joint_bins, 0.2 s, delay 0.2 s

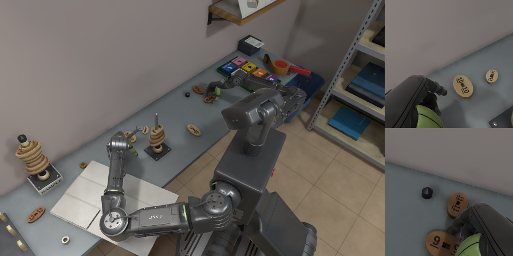R joints 123 112 -127 107 79 -47 31, 383 -510 15, 15 33 -93, 91 -42 -1, 25, tips 15 19 124, 15 74 125, 6 44 69, -10 40 62, -21 40 56. L joints 77 36 -75 97 72 -56 45, 533 33 76, -14 -35 -93, -92 39 -1, 65, tips 15 8 124, 15 -101 125, 6 -44 74, -10 -40 66, -22 -39 60. Torso joints 293. Base. Camera -46 650 1123, 27 -61 -74, -88 -47 6

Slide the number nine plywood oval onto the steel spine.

133 124 140 147 122 109 149 28 128 128 128 128 128 128 128 128 127 128 128 127 128 128 127 128 128 128 128 128 128 128 172 128 128 128 128 128 128 128 128 128 128 128 128 128 128 128 128 128 128 128
